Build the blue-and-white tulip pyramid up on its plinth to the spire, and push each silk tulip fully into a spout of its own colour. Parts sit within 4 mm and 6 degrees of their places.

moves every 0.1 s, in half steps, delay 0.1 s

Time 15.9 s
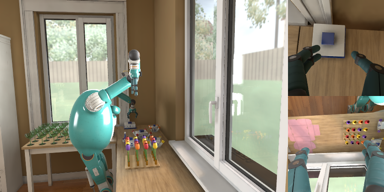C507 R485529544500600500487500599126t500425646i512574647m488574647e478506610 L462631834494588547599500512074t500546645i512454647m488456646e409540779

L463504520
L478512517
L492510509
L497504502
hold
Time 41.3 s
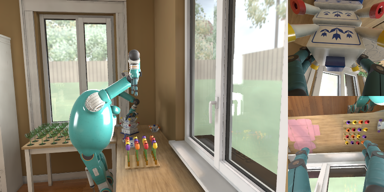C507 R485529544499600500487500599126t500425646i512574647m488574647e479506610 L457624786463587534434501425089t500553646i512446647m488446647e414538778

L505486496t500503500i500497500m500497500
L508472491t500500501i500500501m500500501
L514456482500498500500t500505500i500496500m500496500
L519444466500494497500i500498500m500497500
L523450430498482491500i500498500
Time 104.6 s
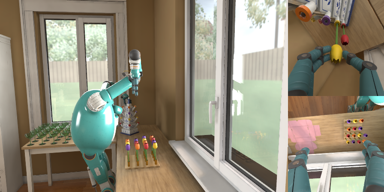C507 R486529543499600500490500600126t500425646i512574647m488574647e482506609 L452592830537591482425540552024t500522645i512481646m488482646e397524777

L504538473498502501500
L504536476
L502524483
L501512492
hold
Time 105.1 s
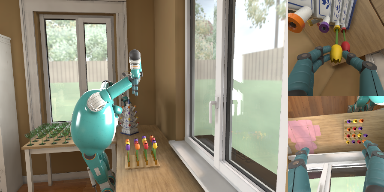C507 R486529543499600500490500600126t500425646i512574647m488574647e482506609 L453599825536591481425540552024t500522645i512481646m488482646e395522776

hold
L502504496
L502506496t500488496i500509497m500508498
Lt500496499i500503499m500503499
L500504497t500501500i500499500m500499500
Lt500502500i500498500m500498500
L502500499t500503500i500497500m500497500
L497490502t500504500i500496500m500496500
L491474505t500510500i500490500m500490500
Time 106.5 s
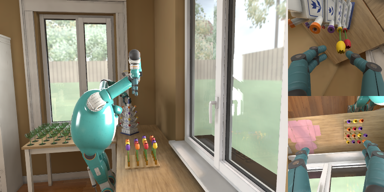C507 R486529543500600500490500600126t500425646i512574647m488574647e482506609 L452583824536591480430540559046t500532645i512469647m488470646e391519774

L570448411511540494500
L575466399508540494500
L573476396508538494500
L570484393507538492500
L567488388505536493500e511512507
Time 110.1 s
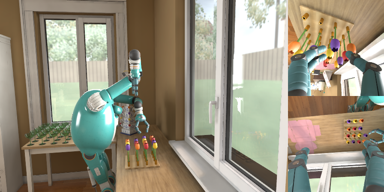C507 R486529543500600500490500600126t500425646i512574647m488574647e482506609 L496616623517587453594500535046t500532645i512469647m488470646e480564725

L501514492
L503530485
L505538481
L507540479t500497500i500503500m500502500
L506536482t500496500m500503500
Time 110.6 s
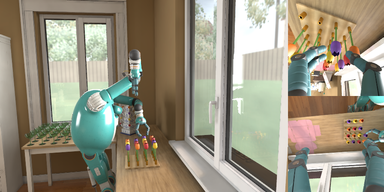C507 R486529543499600500490500600126t500425646i512574647m488574647e482506609 L497622619517587453594500534046t500532645i512469647m488470646e480568722

L504526486t500497500
L504514492t500495500i500505500m500504500
Lt500495500i500505500m500504500
Li500505500m500504500
Lt500496500i500505500m500504500
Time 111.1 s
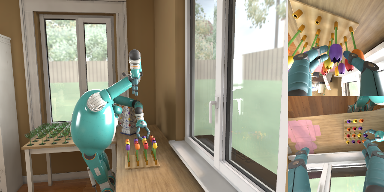C507 R486529543500600500490500600126t500425646i512574647m488574647e482506609 L498627617517587453594500534034t500526645i512475647m488474646e480572718

Lt500496500i500505500m500504500
Lt500496500i500505500m500504500
Lt500501500i500500499m500504500
Lt500501500i500499500m500504501
Lm500504501
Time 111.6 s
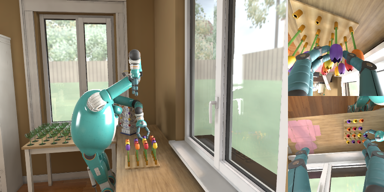C507 R486529543499600500490500600126t500425646i512574647m488574647e482506609 L498627617517587453594500535028t500524646i512478647m488480646e480572718

Lm500504500
Lm500506500
Lm500506500
Lt500497499i500502499m500502499
Lt500492498i500505499m500503498
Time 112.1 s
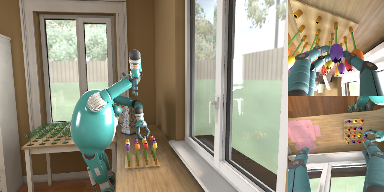C507 R486529543499600500490500600126t500425646i512574647m488574647e482506609 L498627617517587453594500535027t500525646i512477647m488485648e480572718

Lt500490497i500507498m500504497
L500496500m500506498
L500474500t500491497i500507498m500508497
L500450500t500490497i500508498m500509497e508464501
L500442500500498503500
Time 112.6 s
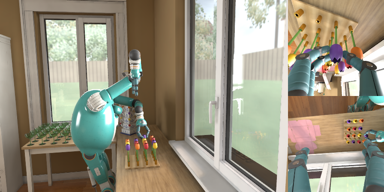C507 R486529543499600500490500600126t500425646i512574647m488574647e482506609 L498623617517587453594500535024t500522645i512478646m488484647e481571718

L504446505499490506500i500508498m500509497
L517466525500474513500t500489497
L532480546499458521500
L545484569498450527500
L552480587498446527500
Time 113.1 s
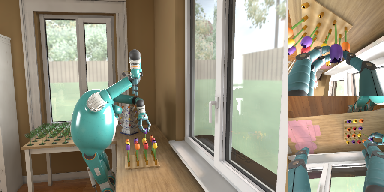C507 R486529543499600500490500600126t500425646i512574647m488574647e482506609 L503613624517589457582511556023t500522645i512479646m488484646e481564722

L554478600498444527500
L555476607499442524500e477476564
L552474612499442524500
L547472616500442523500
L542474620500442523500
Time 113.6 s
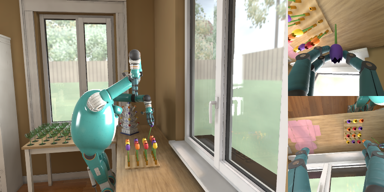C507 R486529543499600500490500600126t500425646i512574647m488574647e482506609 L517606653516592465537528589023t500522645i512479646m488484646e475559739

L537472624499442521500
L532470626499444518500
L527470627501444517500
L522472626501444517500
L514472627500446516500
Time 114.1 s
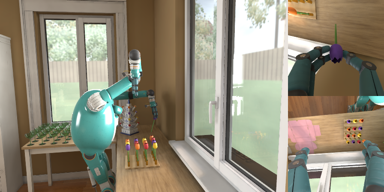C507 R486529543500600500490500600126t500425646i512574647m488574647e482506609 L526599688516595473480530593023t500522645i512479646m488484646e465553754

L507470627501448514500
L503468628500448513500
L497468628500448513500
L490470628502450512500
L483470626502452509500
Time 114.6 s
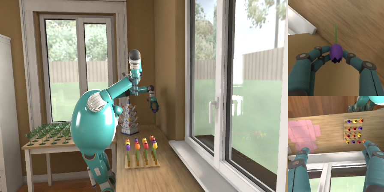C507 R486529543499600500490500600126t500425646i512574647m488574647e482506609 L527590724515597480434524571023t500522645i512479646m488484646e453546765

L476470624502454509500
L469470625501456507500
L463470624501458507500
L457470622501460507500
L453472617499464506500
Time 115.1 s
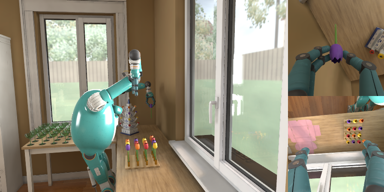C507 R486529543499600500490500600126t500425646i512574647m488574647e482506609 L519582759514598487409518537023t500522645i512479646m488484646e439539773

L446472615501468504500
L440472614502474503500
L432474611501484502500
L427474607
L422476604501498502500
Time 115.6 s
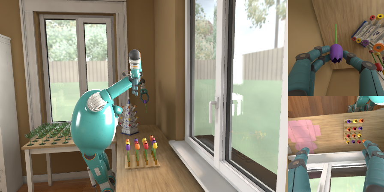C507 R486529543499600500490500600126t500425646i512574647m488574647e482506609 L503574790514599491402515514023t500522645i512479646m488484646e425533777

L419476601
L413478596500500500500
L407480592
L402480589
L400484583
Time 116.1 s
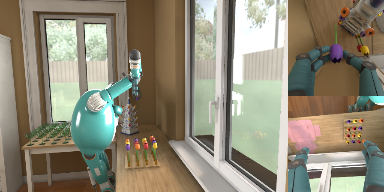C507 R486529543500600500490500600126t500425646i512574647m488574647e482506609 L479568817514599491402515514023t500522645i512479646m488484646e414529778

L401488571
L407494559t500489496i500509497
L426502539
L449508520
L475506507
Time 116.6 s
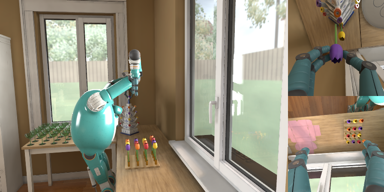C507 R486529543500600500490500600126t500425646i512574647m488574647e482506609 L455566833514599491402515514023t500522645i512479646m488484646e407526778

hold
hold
hold
L500500500
L501508494498500501500
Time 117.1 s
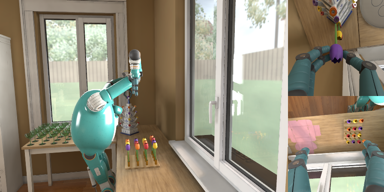C507 R486529543499600500490500600126t500425646i512574647m488574647e482506609 L453567834513599491402515514023t500522645i512479646m488484646e405525778

L504522486497504505500
L506528482497504505500
L506526482497502502500
L500520484
L500520484
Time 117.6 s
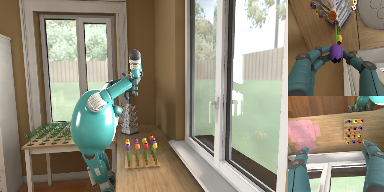C507 R486529543499600500490500600126t500425646i512574647m488574647e482506609 L454572830510599489402512515023t500522645i512479646m488484646e403525778

L502524483
L502530480
L503534478i500509497
L503538475t500487496i500510497m500510497
L502530480t500486495i500512496m500511496
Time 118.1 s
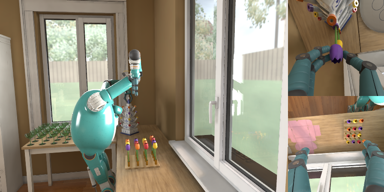C507 R486529543499600500490500600126t500425646i512574647m488574647e482506609 L454580825511599489402512515023t500522645i512479646m488484646e398521776

L501516489t500485494m500512496
hold
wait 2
L500504497
L501508494
hold
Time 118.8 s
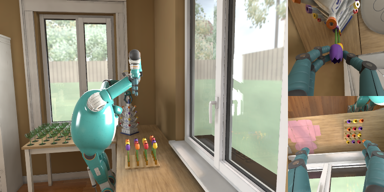C507 R486529543499600500490500600126t500425646i512574647m488574647e482506609 L454582823511599489402512515023t500521645i512479646m488484646e396520775

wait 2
L503506498
L502506496t500489496i500509497m500509497
Lt500496499i500503499m500503499
Lt500501500i500499500m500499500
L502504499t500502500i500498500m500498500
L502500499t500503500i500497500m500497500
L500488500t500504500i500496500m500496500
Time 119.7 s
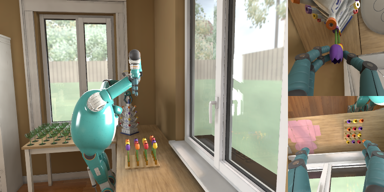C507 R486529543499600500490500600126t500425646i512574647m488574647e482506609 L454583822511599489402512515026t500523645i512478646m488483646e396520775

L498472501t500510500i500491500m500485500
L496452501t500508500i500493500m500487500
L502440493497500502500t500505500m500490500
L528438465488502504500i500498501
L557444434481502505500m500499500
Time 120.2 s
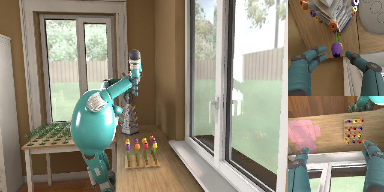C507 R486529543500600500490500600126t500425646i512574647m488574647e482506609 L454574822510599487402512515046t500532645i512470646m488470647e396519775

L571454413479502506500
L574464400479502506500
L572474394478502505500e543518506
L570484393478502505500
L569492388479502506500
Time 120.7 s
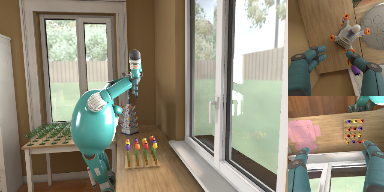C507 R486529543499600500490500600126t500425646i512574647m488574647e482506609 L472562797505595469402510515047t500533645i512469647m488469647e407526778

L567500388479500506500
L565504386480500503500
L558510390480502503500e540508496
L544510411484502502500e527486492
L532510434490500503500e514470489
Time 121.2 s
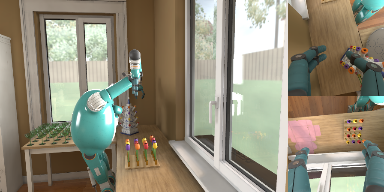C507 R486529543499600500490500600126t500425646i512574647m488574647e482506609 L490562766500588452401508515047t500533645i512469647m488469647e420530778

L524510447491500502500e511468488
L523512448491500502500e514472489
L525514439490500500500e518472488
L533522420487500503500e530474483
L538528403485500504500e544472478
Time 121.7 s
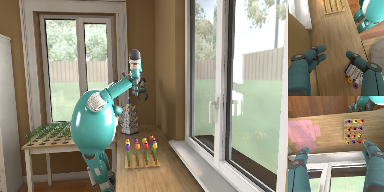C507 R486529543499600500490500600126t500425646i512574647m488574647e482506609 L497565748497583444401507515047t500533645i512469647m488469647e425522774

L539534392485502504500e547478475
L540540386483502504500e554490475
L537546383483500504500e558500474
L534550383484500505500
L530552384484500505500
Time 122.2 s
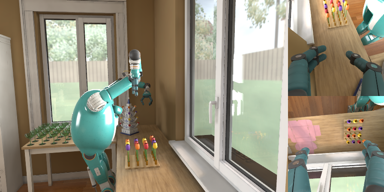C507 R486529543499600500490500600126t500425646i512574647m488574647e482506609 L508574718493574433401505515047t500533645i512469647m488469647e439518767

L527558384483502504500e566526468
L524560383483502504500e567522459
L520562384483500504500e568524453
L517564384485500504500e568530451
L514566386485500504500e565544450
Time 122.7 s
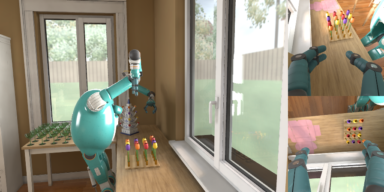C507 R486529543499600500490500600126t500425646i512574647m488574647e482506609 L515590686489562422401502516047t500533645i512469647m488469647e457523757

L513570388485500504500
L510568387484500502500
L505572388484500502500
L502570391485500504500
L497566397487500503500
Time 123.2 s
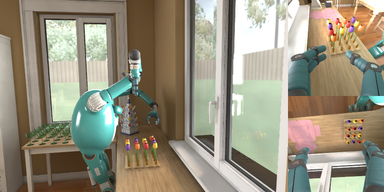C507 R486529543500600500490500600126t500425646i512574647m488574647e482506609 L517608654486550415401501517047t500533645i512469647m488469647e474540742

L493558408488500502500
L492544429493500501500
L495528453
L497514477
hold
